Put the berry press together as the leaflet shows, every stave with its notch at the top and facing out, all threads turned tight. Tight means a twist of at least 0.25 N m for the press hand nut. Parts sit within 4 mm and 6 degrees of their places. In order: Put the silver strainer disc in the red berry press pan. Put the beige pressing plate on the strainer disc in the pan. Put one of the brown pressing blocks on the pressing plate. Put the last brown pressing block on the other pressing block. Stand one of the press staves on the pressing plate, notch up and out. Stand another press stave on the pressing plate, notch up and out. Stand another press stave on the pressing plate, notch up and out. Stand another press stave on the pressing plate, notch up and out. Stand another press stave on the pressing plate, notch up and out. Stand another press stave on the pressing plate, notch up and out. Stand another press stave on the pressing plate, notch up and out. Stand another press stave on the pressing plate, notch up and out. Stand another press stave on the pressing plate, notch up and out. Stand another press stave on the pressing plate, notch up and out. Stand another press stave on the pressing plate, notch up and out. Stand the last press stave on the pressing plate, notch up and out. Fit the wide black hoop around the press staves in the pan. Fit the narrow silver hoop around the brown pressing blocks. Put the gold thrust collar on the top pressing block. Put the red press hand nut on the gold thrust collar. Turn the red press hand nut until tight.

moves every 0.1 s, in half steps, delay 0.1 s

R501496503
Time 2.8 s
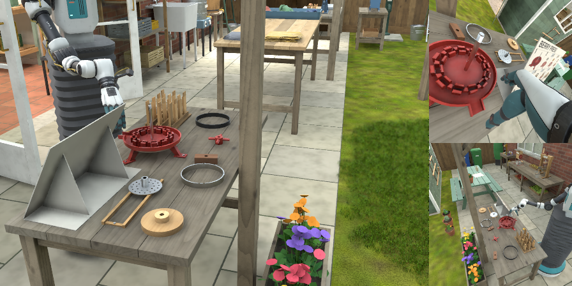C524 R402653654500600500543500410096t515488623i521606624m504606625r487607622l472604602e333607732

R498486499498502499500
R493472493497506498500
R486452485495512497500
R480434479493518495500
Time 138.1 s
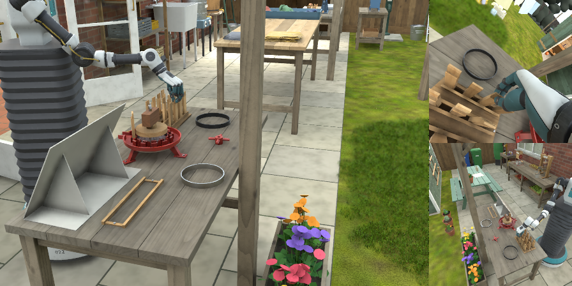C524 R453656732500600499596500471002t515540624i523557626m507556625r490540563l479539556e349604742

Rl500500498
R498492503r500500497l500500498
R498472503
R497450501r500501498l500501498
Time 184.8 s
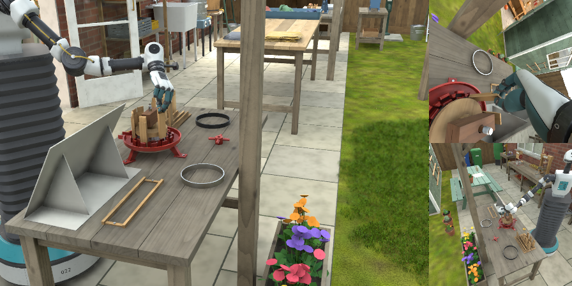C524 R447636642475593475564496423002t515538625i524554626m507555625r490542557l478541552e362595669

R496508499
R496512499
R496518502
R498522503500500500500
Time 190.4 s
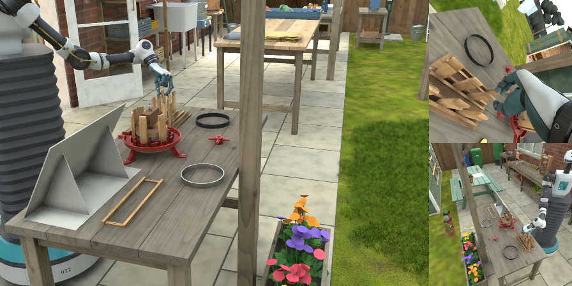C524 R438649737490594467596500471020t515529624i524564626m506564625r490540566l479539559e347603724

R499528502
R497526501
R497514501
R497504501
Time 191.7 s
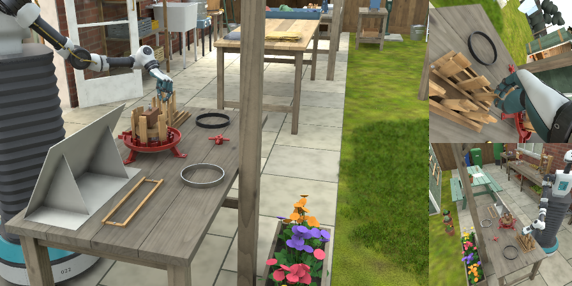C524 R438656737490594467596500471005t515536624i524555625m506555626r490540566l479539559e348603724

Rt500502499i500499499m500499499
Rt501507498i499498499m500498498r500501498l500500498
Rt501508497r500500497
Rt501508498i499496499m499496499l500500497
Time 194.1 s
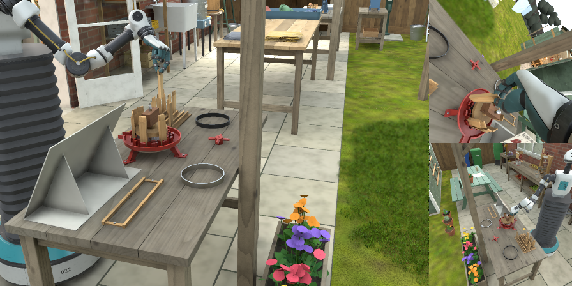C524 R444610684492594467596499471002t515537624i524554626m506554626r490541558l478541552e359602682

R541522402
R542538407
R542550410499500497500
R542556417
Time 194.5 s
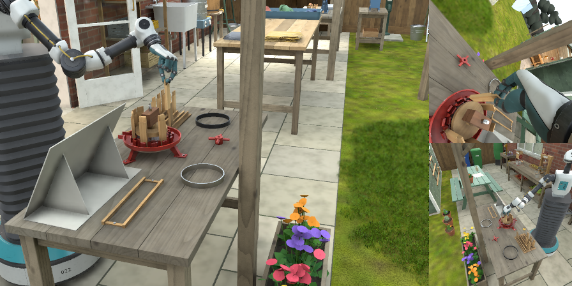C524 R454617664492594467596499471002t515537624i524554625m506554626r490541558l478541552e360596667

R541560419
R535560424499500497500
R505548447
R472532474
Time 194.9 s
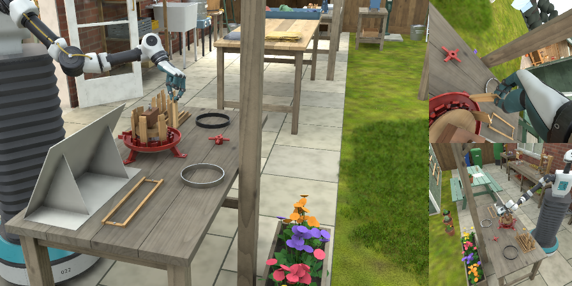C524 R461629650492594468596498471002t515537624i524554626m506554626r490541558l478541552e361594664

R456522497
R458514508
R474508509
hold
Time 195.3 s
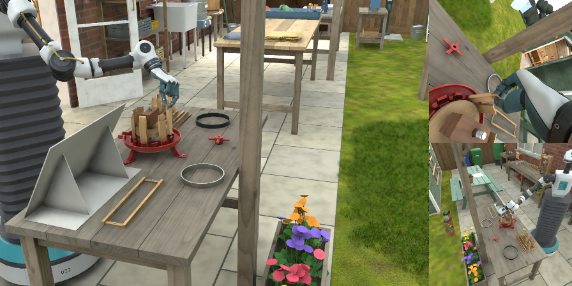C524 R453634649493594467596497471002t515537624i524554625m506554626r490541558l478541552e355596656

hold
hold
hold
hold
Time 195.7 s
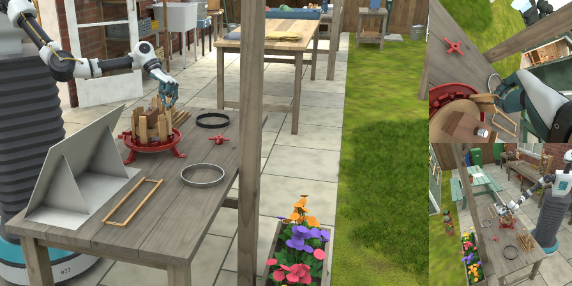C524 R453634649493594467596497471002t515537624i524554625m506554626r490541558l478541552e354596656

hold
hold
R498496503
hold
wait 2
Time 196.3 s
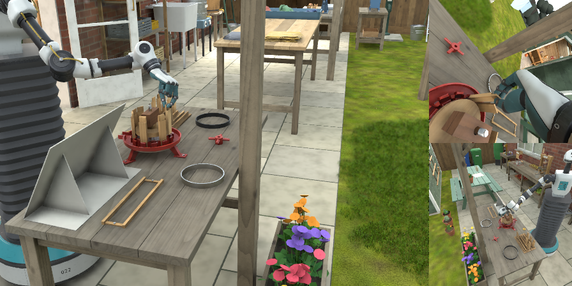C524 R453634649493594467596497471002t515537624i524554625m506554626r490541558l478541552e354596656

R495498504503500499500
R492500504
R493504503
R496506502
R499508502
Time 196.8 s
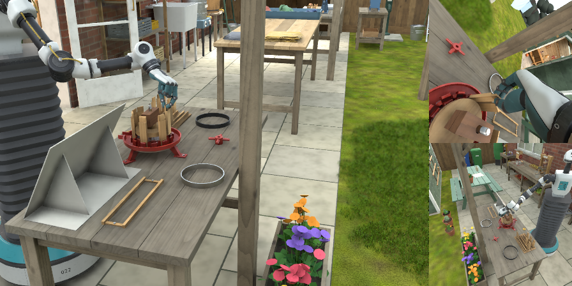C524 R452635650493595468596497471002t515537624i524554625m506554626r490541558l478541552e353597655

R499508502
R499512502
R497518501
R497524501
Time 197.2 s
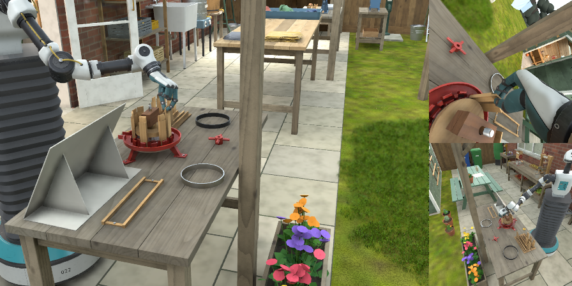C524 R452638650493595468596498471002t515537624i524554626m506554626r490541558l478541552e353598657

R497524501
R498516503
hold
hold
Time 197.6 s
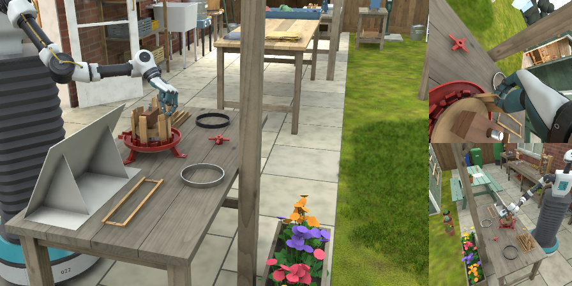C524 R452643650493595468596497471002t515537624i524554625m506554626r490541558l478541552e352599658

hold
Rt500503499i499498499m500498499
Rt501500500i500499500m500499500
Rt500498500i500502500m500502500
Rt500496500i500505500m500505500
Rt500492500i500509500m500511500r500500502l500500502
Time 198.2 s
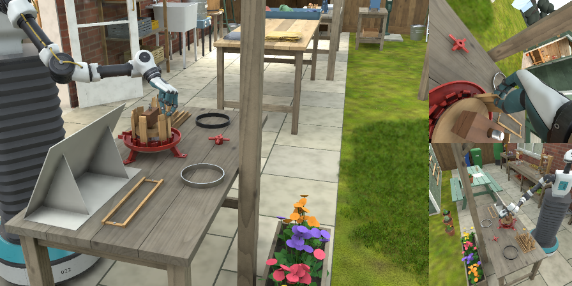C524 R452643650493595468596498471006t515534624i524555625m506556626r490541558l478541552e352599658

Rt500494500i500509500m500509500r500498503l500500503
Rt500497500i500506500m500505500r500499506l501498505
Rl501498504
Rr500500504
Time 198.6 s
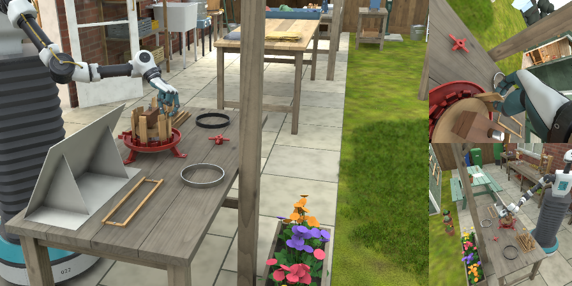C524 R452643650493595468596497471020t515529624i523564625m506564626r490540563l479540557e352599658

Rl500500502
R500482500r500500502l500500502
R503460499
R504442512503500499500
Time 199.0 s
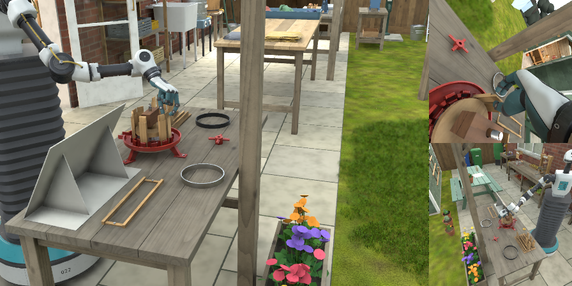C524 R453639649493595468596497471020t515529624i523564625m506564626r490540565l479539559e353598657

R502438536506500499500
R499452565511500498500
R494482593515500496500
R492504606518500495500
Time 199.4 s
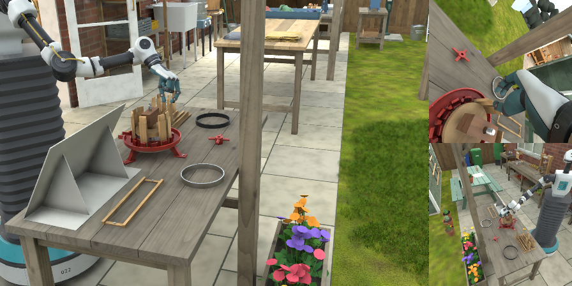C524 R453631662495597475596498471020t515529624i523564625m506564626r490540566l479539560e355599661

R494510612521500495500
R495510610521500495500
R491512608519500494500
R490512610519500494500
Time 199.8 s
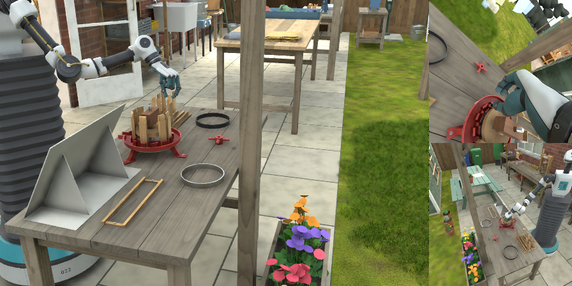C524 R452634685499599489596498471020t515529624i523564625m506564626r490540566l479539560e354605675

R492512611521500495500
R493510609521500495500
R492512611519498494500
R491512608519498494500
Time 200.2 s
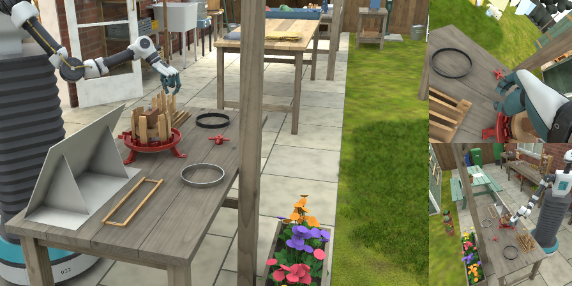C524 R451637709503600503596498471020t515529624i523564625m506564626r490540566l479539560e351608690

R491512608521500495500
R492512611521500495500
R493512609518500495500
R492512611519500494500
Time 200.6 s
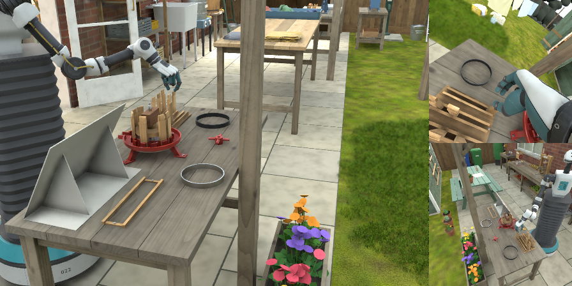C524 R450641732506598517596499471020t515529624i523564625m506564626r490540566l479539560e349609704

R491512608519500494500
R490512610521500495500
R491512608521500495500
R492516589516498494500
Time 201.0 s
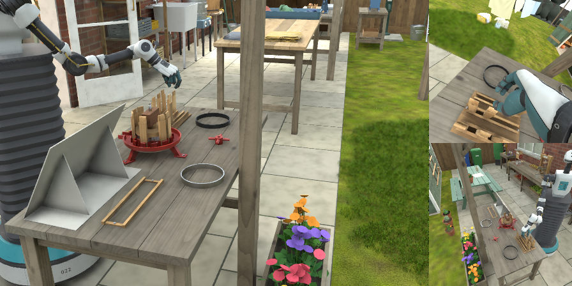C524 R449644756510595531596500471020t515529624i523564625m506564626r490540566l479539560e346607717

R493526560511498495500
R495522533507500497500
R497510512
hold
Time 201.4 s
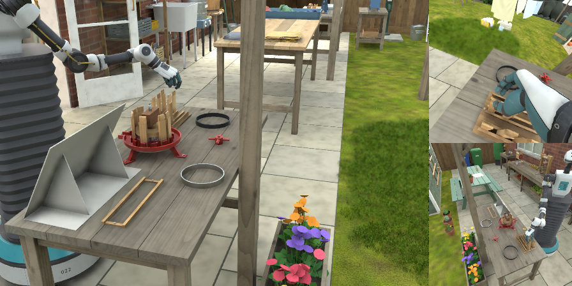C524 R448648765511593536596500471020t515529624i523564625m506564626r490540566l479539560e345606721

R498498499
hold
hold
hold
R496510499
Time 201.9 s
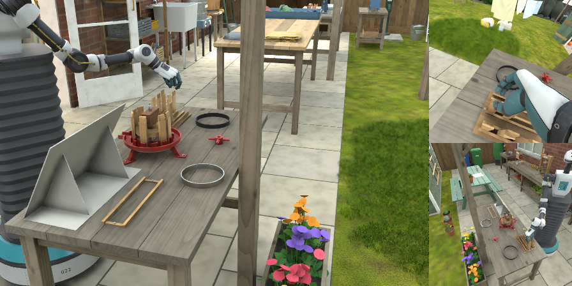C524 R448649765511593536596500471020t515529624i523564625m506564626r490540566l479539560e345606721

R494524498
R495532497
R498526499
R497514501500500500500
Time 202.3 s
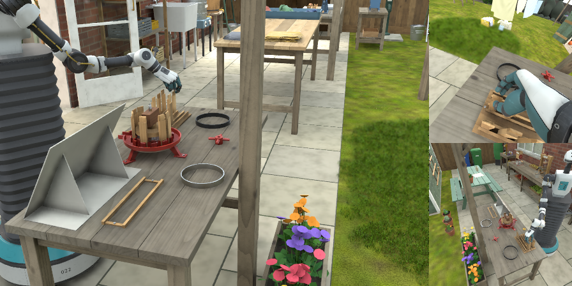C524 R448654764511593536596500471020t515529624i523564625m506564626r490540566l479539560e345606721

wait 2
R497496501
hold
Rt500505500i500495500m500495500
hold
Rt500505500i500495500m500494500
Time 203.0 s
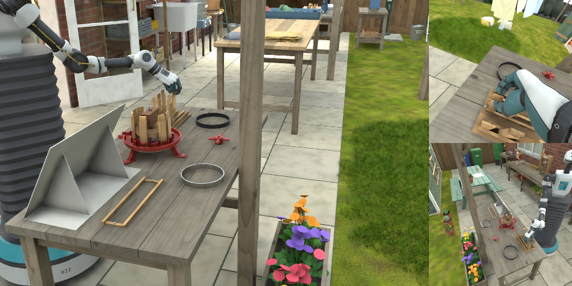C524 R448656764511593536596500471016t515531624i524562626m506562626r490540566l479539560e345606721

Rt500505500i500495500m500494500
Rt500505500i500495500m500494500
Rt500505500i500494500m500494500
Ri500494500m500497500
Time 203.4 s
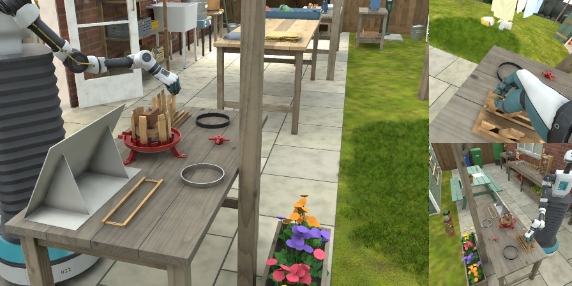C524 R448656764511593536596500471004t515536625i524556626m506555626r490540566l479539560e345606721

Rt500503499i500498499m500498499
Rt501508497i499498498m500497497r500500499l500500498
Rt501510496i499498498m500496497r500500497l501500497
Rt501510497i499496499m500495498
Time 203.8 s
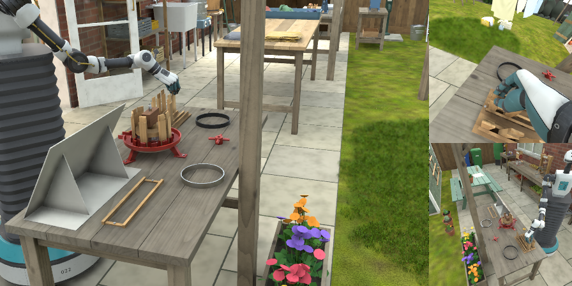C524 R448656764511593536596500471003t515537625i524555625m506554626r490540565l478539559e345606721

Ri499495499r500500497l501501497
Rt501508498r500500497
hold
R497484501r500500497l500500498
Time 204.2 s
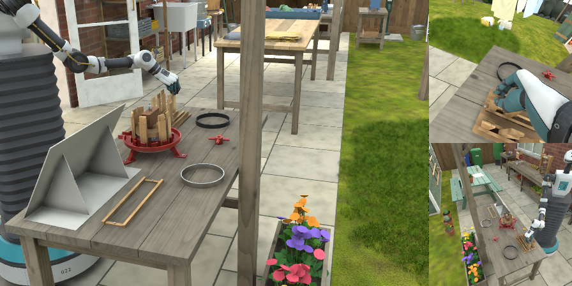C524 R448656764511593536596500471002t515537625i524554626m507554626r490540561l479540555e345606721

R497462501
R497436501
R497416501r500501498l500501498
R499402502
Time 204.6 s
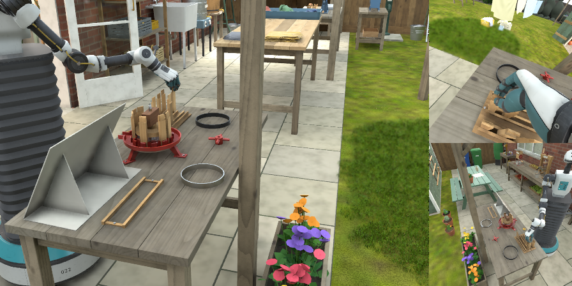C524 R448649764511593536596500471002t515537625i524554626m507554626r490540559l479540554e345606721

R499392502
R497388498r499502499
R496388492499502502500
R494394474499508502500
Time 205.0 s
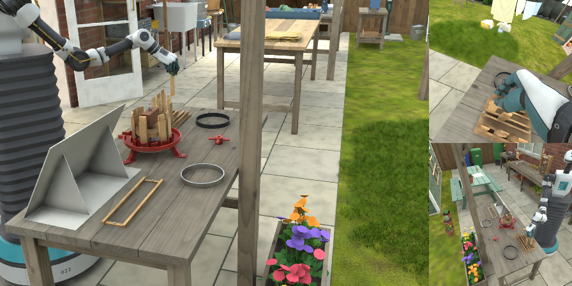C524 R448628764511593536596500471002t515537625i524554626m507554626r490541557l478541552e347604723

R486410449500518500500
R480436423500526500500
R475462405500532500500
R474482397500534500500
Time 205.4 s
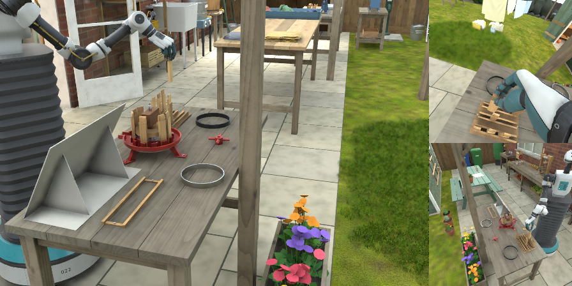C524 R446609752516593534591500458002t515537625i524554626m507554626r490542557l478541552e349604719

R474494393498536499500
R474498393498536499500
R475498395498536499500
R475498395497536501500
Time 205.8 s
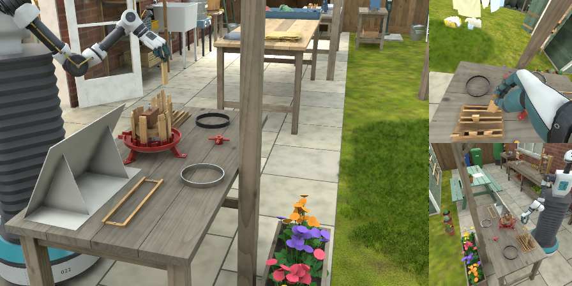C524 R441608729525592529577499436002t515537625i524554626m507554626r490542557l478541552e347610705

R475498395499536502500
R476498394500536500500
R476496394498536499500
R473496394497536501500
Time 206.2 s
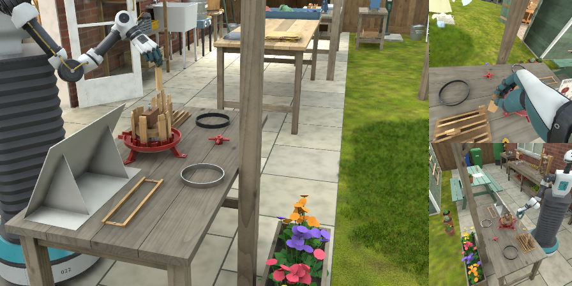C524 R437608706532592521558499418002t515537625i524554626m507554626r490542557l478541552e347611687

R474496397499536502500
R475498395500536500500
R476500397498536499500
R480522416497530501500
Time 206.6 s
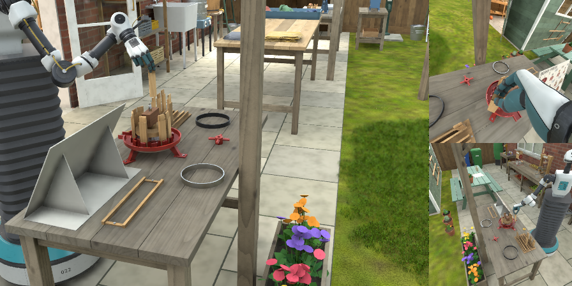C524 R432608684536592512535499406002t515537625i524554626m507554626r490542557l478541552e347606665

R488560450499518502500
R494590477500508500500
R498594489
R500580490
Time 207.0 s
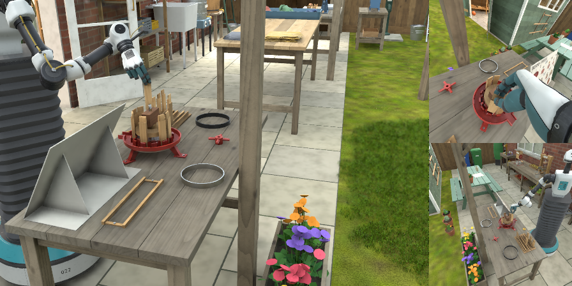C524 R430622673537593507523498403002t515537625i524554626m507554626r490542557l478541552e340607658

R501560488
R501536491
hold
hold
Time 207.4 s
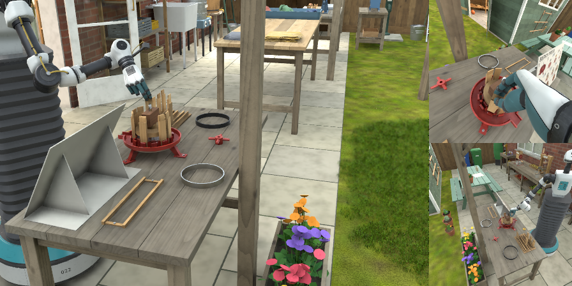C524 R431634671537593507523498403002t515537625i524554626m507554626r490542557l478541552e336609658

hold
hold
hold
R496502502
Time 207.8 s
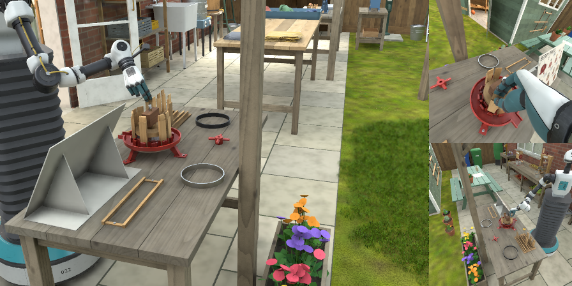C524 R431634671537593507523498403002t515537625i524554626m507554626r490542557l478541552e336609658

R496506502497498501500
R496510502
R498512503
R498518503
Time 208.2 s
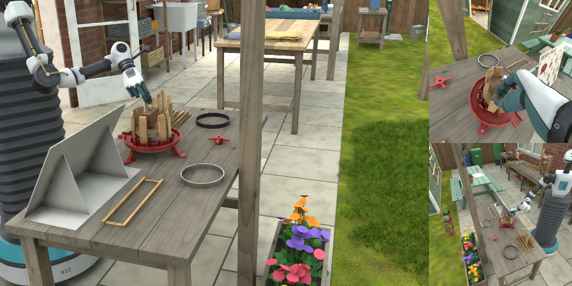C524 R430636671537593506524497403002t515537625i524554626m507554626r490542557l478541552e335610659

R499520502
R497524501
R497526501
R499518502
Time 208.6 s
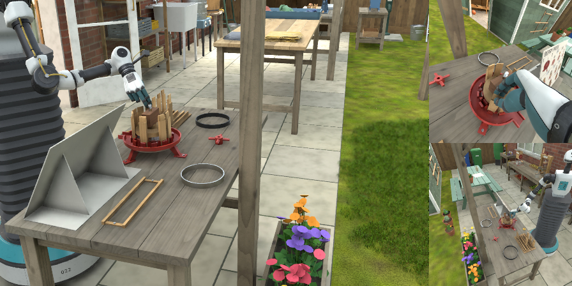C524 R430642671537593506524497403002t515537625i524554626m507554626r490542557l478541552e333611660

hold
hold
R498498503t501507498i500497499m499496498
Rt500502500i500499500m500499500
R498498506t500499500i500501500m500501500
